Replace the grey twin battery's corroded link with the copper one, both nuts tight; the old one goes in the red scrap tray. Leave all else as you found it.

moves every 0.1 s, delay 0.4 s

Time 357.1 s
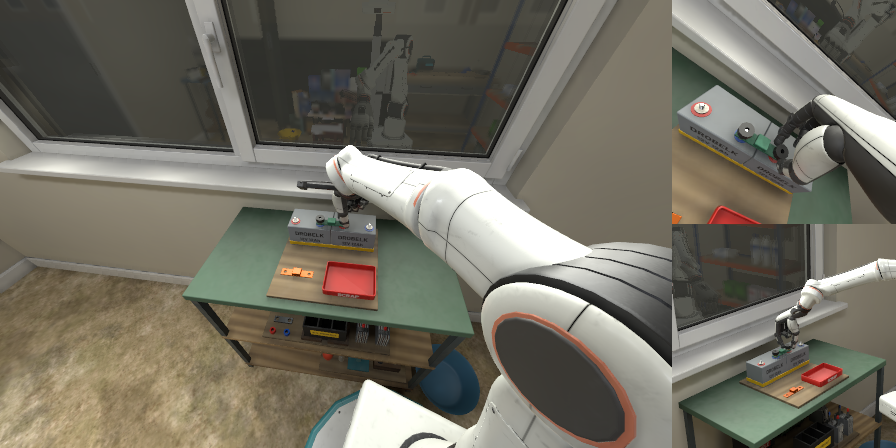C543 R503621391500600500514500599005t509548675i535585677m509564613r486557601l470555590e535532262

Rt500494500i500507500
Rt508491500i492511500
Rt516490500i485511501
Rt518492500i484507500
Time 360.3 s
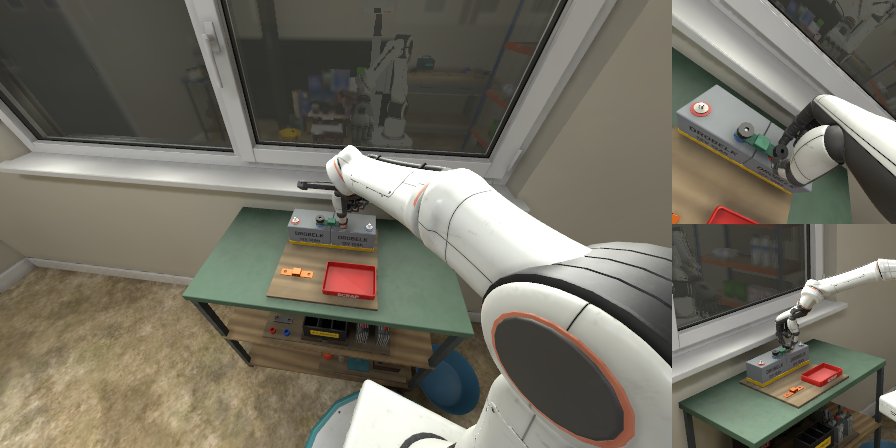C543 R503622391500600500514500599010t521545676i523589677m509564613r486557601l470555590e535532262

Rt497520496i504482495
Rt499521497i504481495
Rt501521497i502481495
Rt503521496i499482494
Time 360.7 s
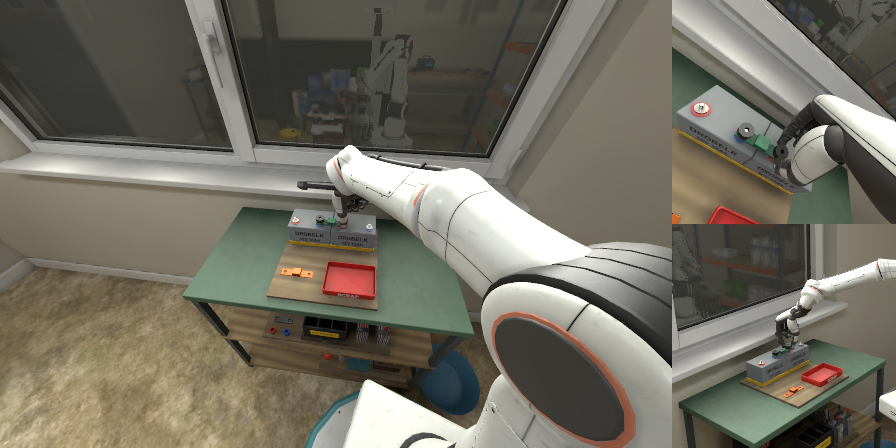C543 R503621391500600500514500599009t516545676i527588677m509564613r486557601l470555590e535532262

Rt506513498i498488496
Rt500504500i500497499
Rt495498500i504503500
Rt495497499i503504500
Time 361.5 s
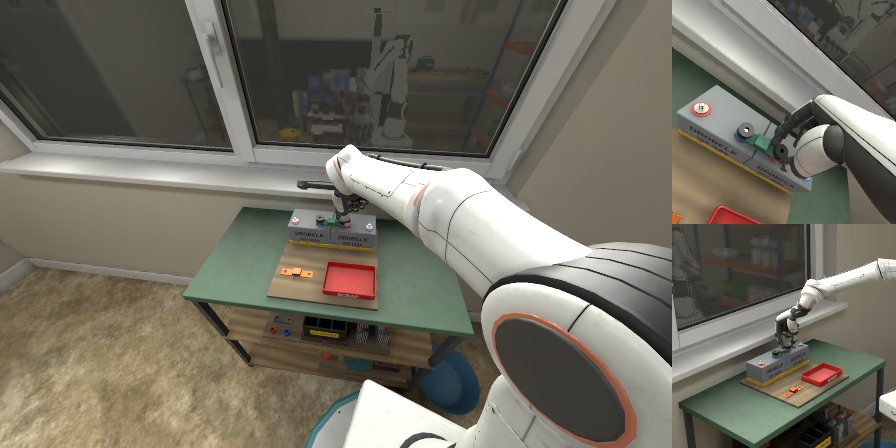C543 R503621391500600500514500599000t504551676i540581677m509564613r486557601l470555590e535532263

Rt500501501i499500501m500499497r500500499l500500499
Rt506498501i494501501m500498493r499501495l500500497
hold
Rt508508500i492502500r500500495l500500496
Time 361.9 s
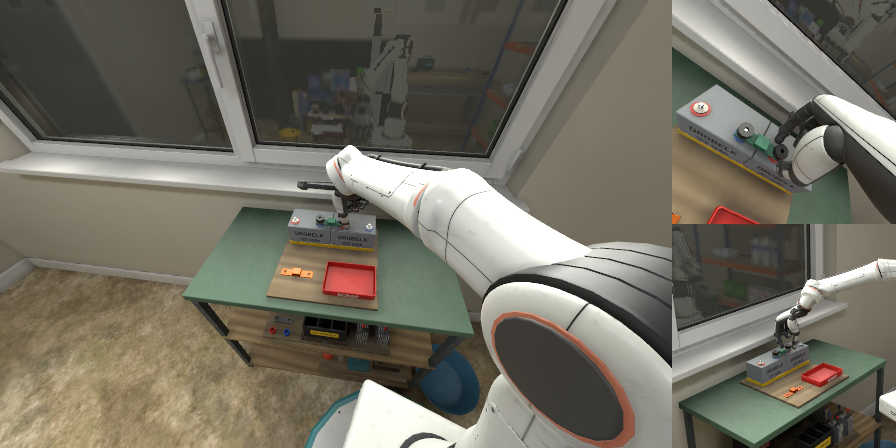C543 R503622391500600500514500599015t513541676i531592677m509564613r486557601l470555590e535532263

R500497499t503507500i497496500l500500497
R500497500500500501500t501506500i498495500
Rt501500499i500494499
R501498500t501506498i500497499r500500499
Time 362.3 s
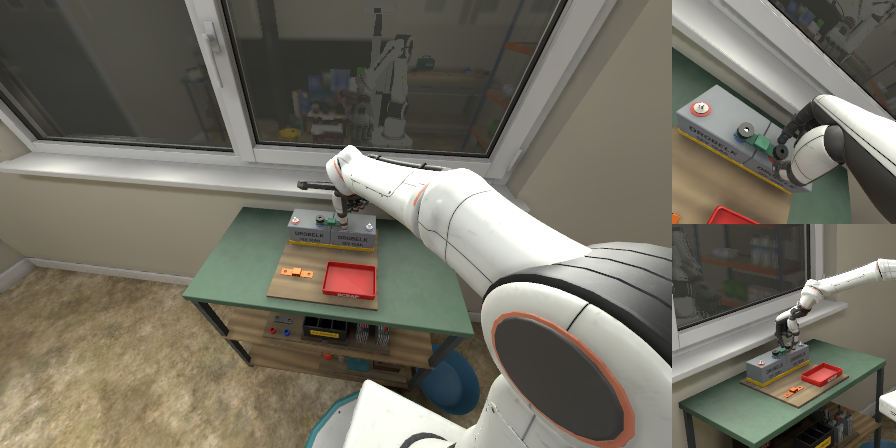C543 R503621391500600500514500599016t519540677i525594678m509562607r486558597l470555588e535532263

Rt501513497i501493498m500500497r500500497l500500498
Rt501519496i501488497m500499495r500500496l501500496
Rt502520495i502485496r500500496l501501496
Rm500500495r500500496l501501496
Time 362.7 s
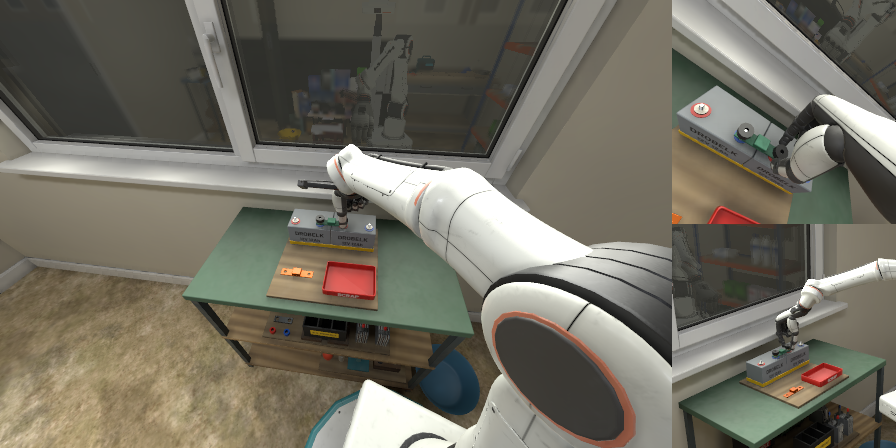C543 R503621391500600500514500599012t521542678i522591679m509561606r486557594l470555585e535532263

Rt501512497i502488497m500500502r500500502l500500502
Rt500498500i500502500m500501505r500500505l500499504
Rt500495500i500505500m500501507r500500506l500499506
Rm500501506r500500505l500500504
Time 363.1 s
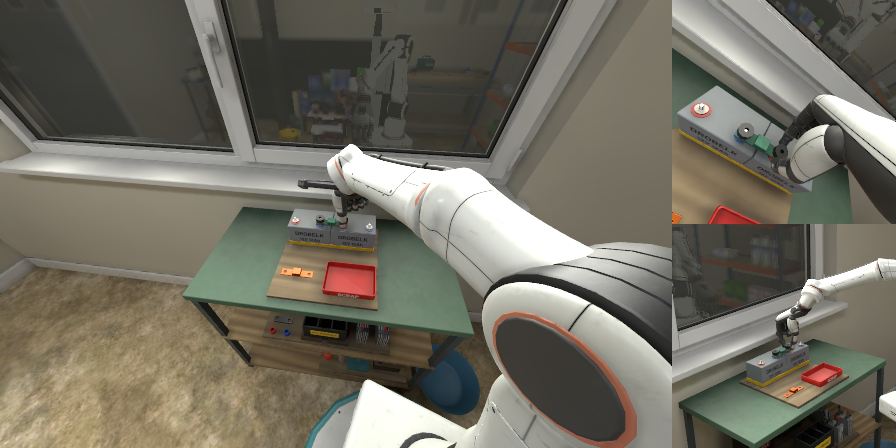C543 R503621391499600500514500599010t521544677i522590678m509561602r486557590l470556581e535532262

Rr500500504l500500503
Rm499501503l500500503
Rm499501503r500501502
Rt500505499i500495499r500501502
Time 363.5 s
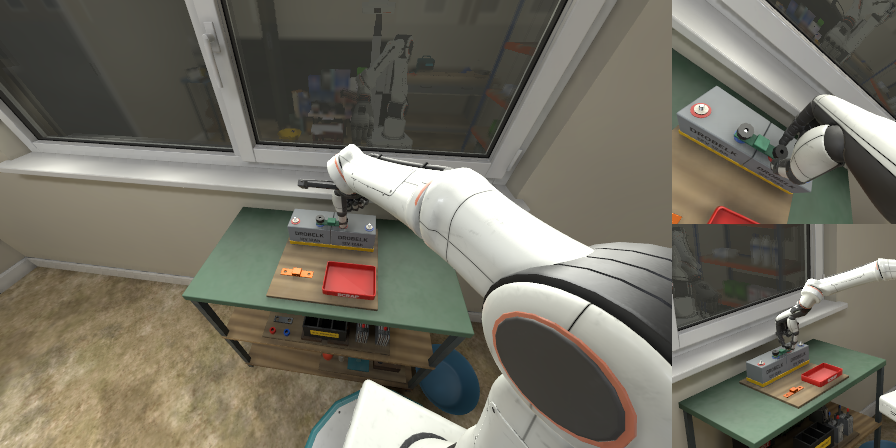C543 R503621391499600500514500599014t521541678i522592678m509562605r486557594l470555584e535532262

Rt501513498i501487498l500500501
Rt502519496i502481496m500500501r500500502
Rt498519496i502482496m500500502l501500501
Rt497518496i503483496
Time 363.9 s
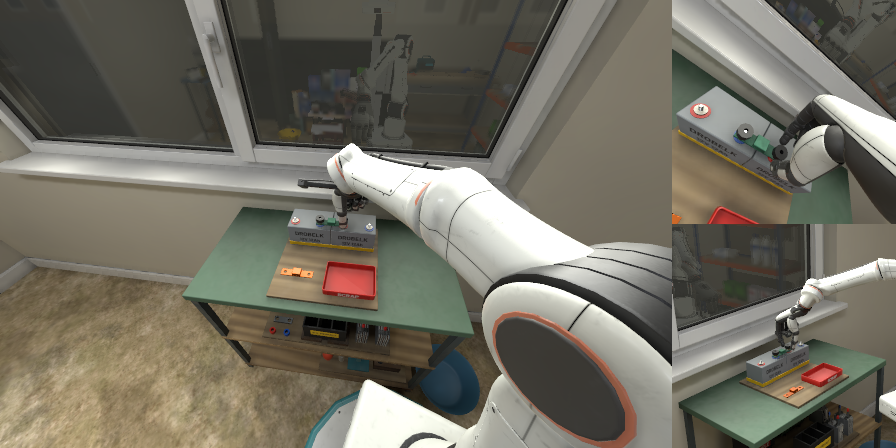C543 R503621391499600500514500599018t521540677i522595678m508563611r486557598l470555589e535532262

Rt497519496i504483495m500501501l500501501
Rt497520495i505483494r500500501
Rt497521495i505482494
Rt498522496i505481495m500500501
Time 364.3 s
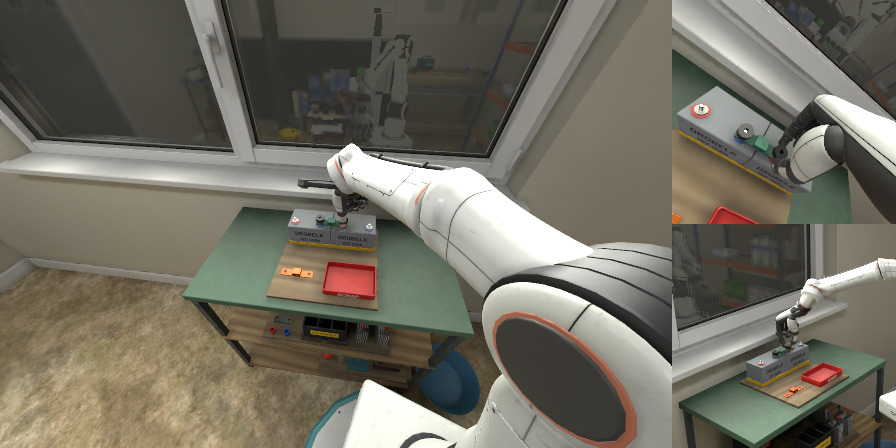C543 R503621391499600500514500599011t520544677i522589678m508563612r486558600l470555590e535532262

Rt500522497
Rt502522497i501482495l500500501
Rt504521497i499482495
Rt497503500i505498500
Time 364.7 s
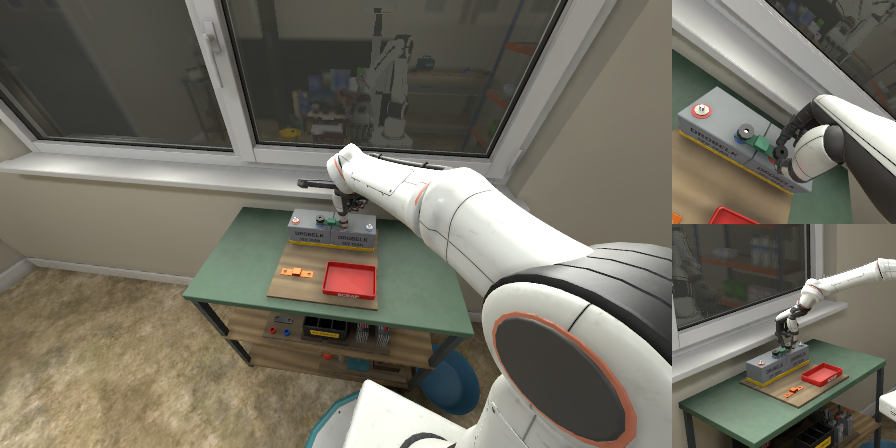C543 R503621391499600500514500599008t511546677i529587678m508563613r486558601l470556590e535532262

Rt496499500i505502500
Rt496498500i505504500
Rt499496500i501506500
Rt507492500i494509500
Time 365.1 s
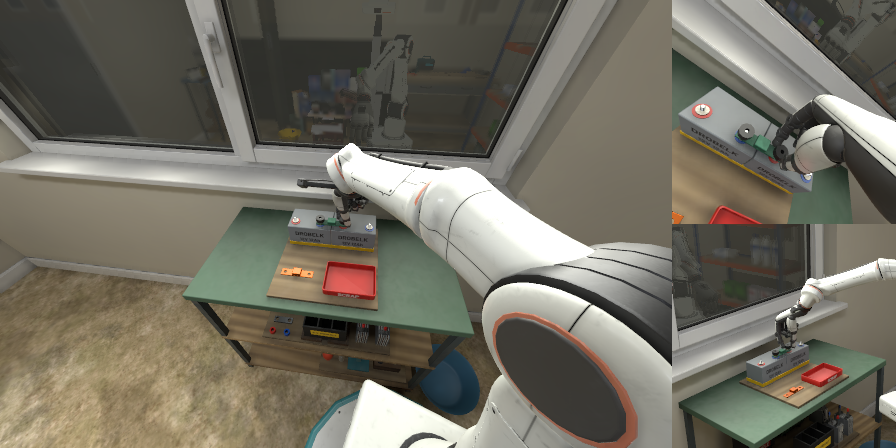C543 R503621391499600500514500599000t504553677i536581678m508563614r486558601l470556591e535532262

Rt515490500i486510500
Rt518491499i483508500
Rt513497499i488501500
Rt507508498i495492498
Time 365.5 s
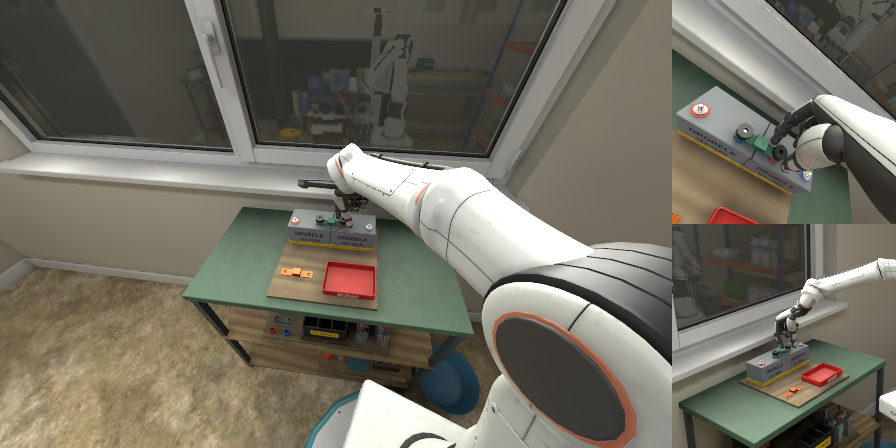C543 R503621391499600500514500599004t500549677i540586678m508563614r486558601l470556591e535532262

Rt503516497i500483497
Rt502519496i502482496
Rt498517496i503484496
Rt497517496i504484495
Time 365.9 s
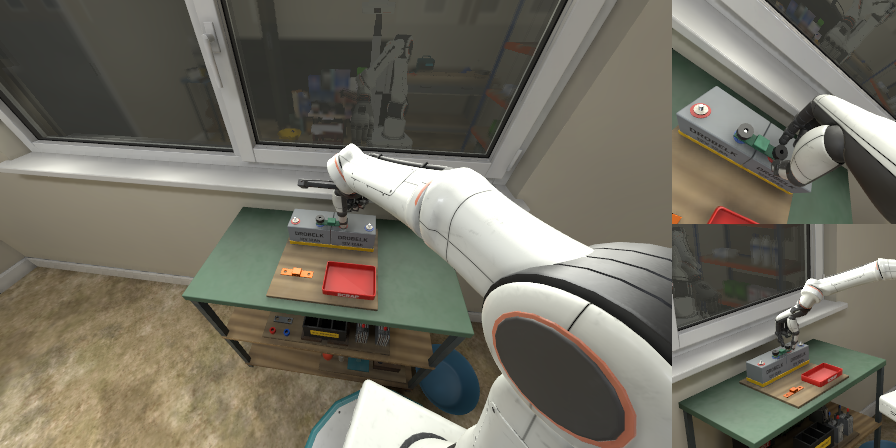C543 R503621391499600500514500599016t520541677i522593678m508563614r486558601l470556591e535532262

Rt497518496i505484495
Rt497519496i505483495
Rt498520496i505483495
Rt499521496i504482495
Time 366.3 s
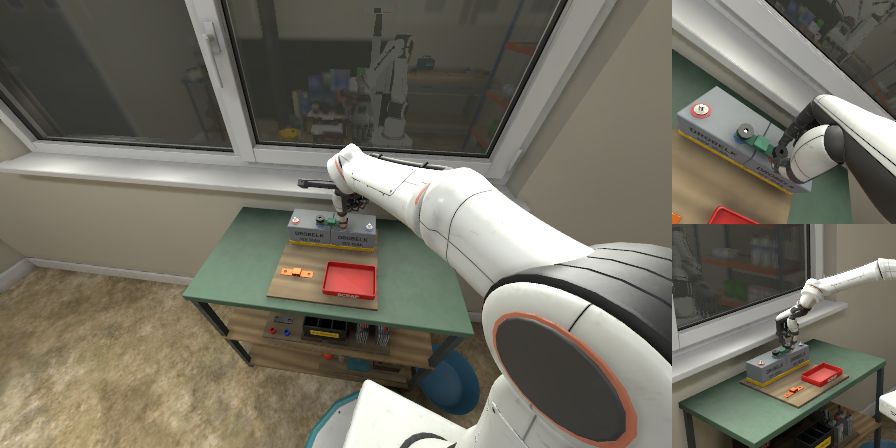C543 R503621391499600500514500599009t519545677i523588678m508563614r486558601l470556591e535532262

Rt500522497i502482495
Ri500482495
Rt505521497
Rt496501500i504500500
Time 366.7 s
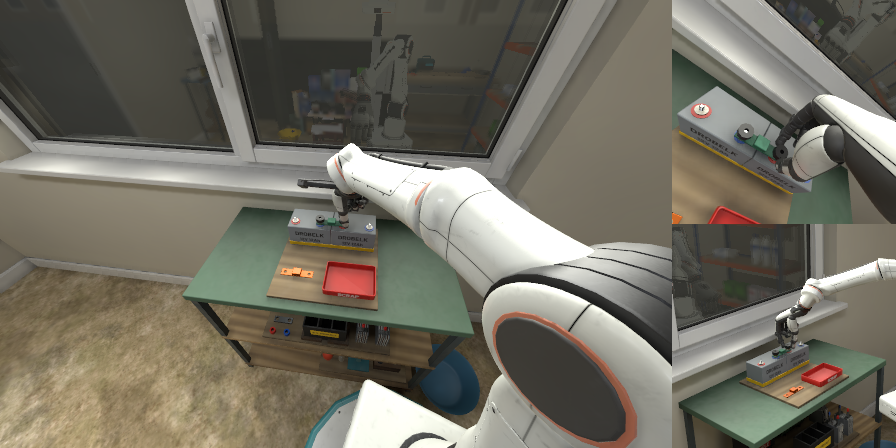C543 R503621391499600500514500599006t511547677i531586678m508563614r486558601l470556591e535532262

Rt495499500i506503500
Rt497497500i504504500
Rt504494500i498508501
Rt512491500i489511501
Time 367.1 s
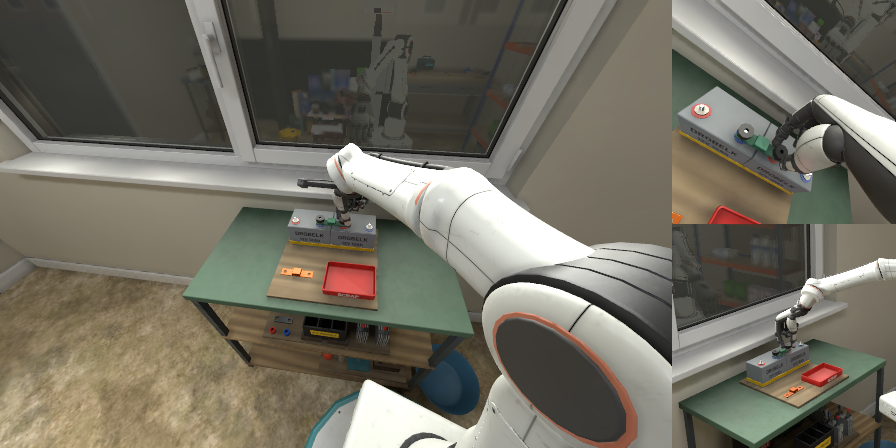C543 R503621391499600500514500599000t504552678i537581678m508563614r486558601l470556591e535532262

Rt517490500i483509500
Rt515494499i485504499
Rt509503499i492496499
Rt505514497i499487497
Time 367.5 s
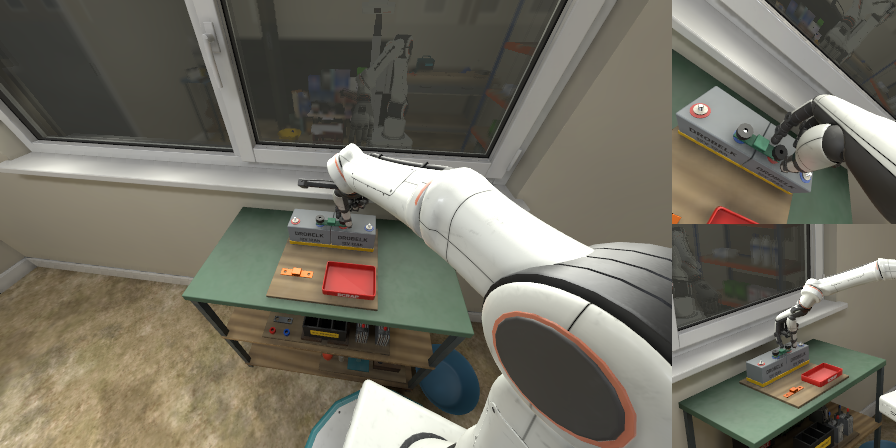C543 R503621391499600500514500599006t503548678i539588679m508563614r486558601l470556591e535532262

Rt503519496i502482496
Rt498518496i502483496
Ri503484496
Rt497518495i504483495
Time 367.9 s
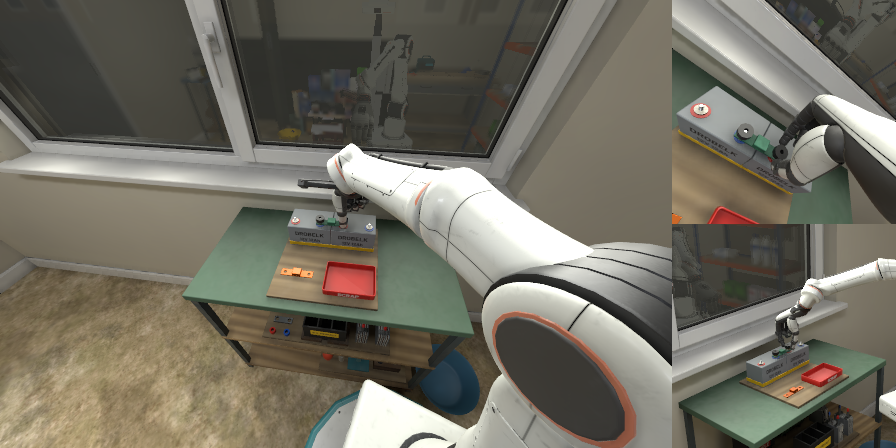C543 R503621391499600500514500599013t520543677i522591678m508563614r486558601l470556591e535532262

Rt497519496i505483495
Rt497520496i506482495
Rt497522496i505482495
Rt499523496i504481495
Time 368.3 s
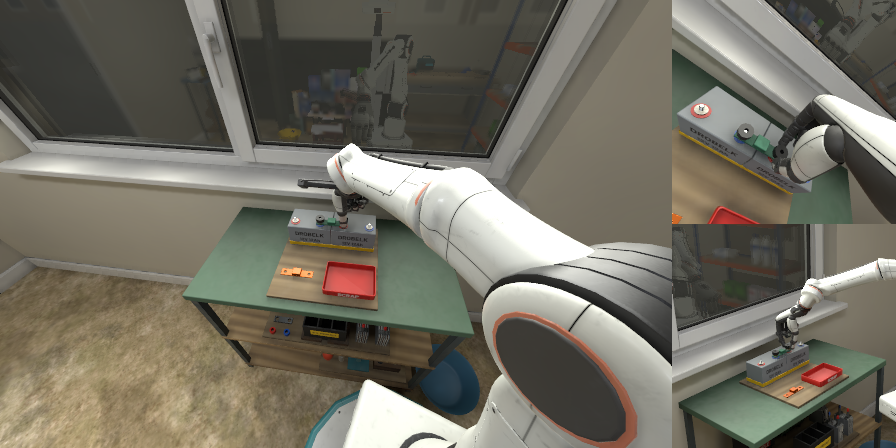C543 R503621391499600500514500599010t518545677i523588678m508563614r486558601l470556591e535532262

Rt501523497i501481495
Rt504522497i499482495
Rt497503500i503499500
Rt496498500i504503500
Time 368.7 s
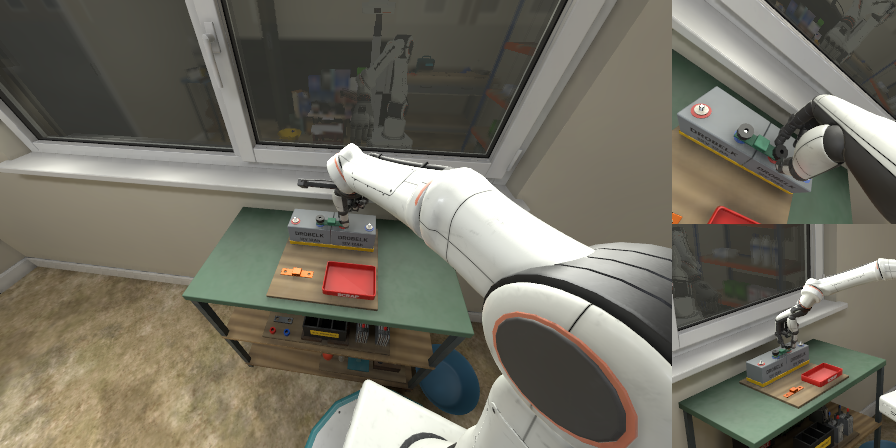C543 R503621391499600500514500599006t509547678i533586678m508563614r486558601l470556591e535532262

Rt497497500i504504500
Rt501495500i500507500
Rt509492500i493510500
Rt516490500i485510500
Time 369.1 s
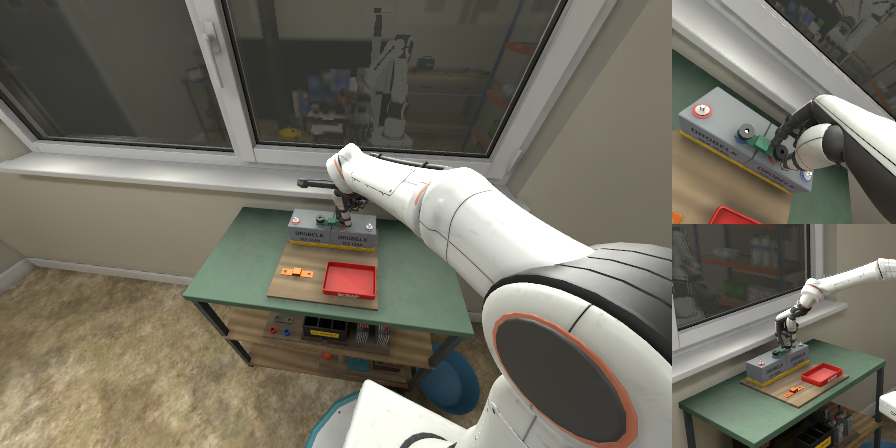C543 R503620391499600500514500599000t502552677i539581678m508563614r486558601l470556591e535532262

Rt517492499i484507500
Rt511499499i489500500
Rt506510498i496490498
Rt503517497i501482497
